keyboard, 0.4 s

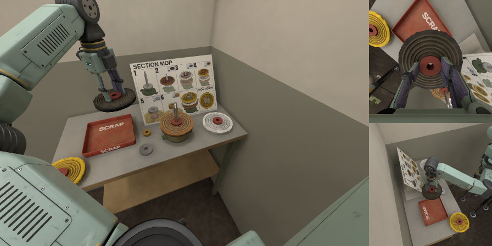R -266 268 452, 1 100 0, 35 0 94, 48. Camera 1315, 0 68 73, 100 0 0

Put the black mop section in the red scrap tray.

> a60 f65 x10
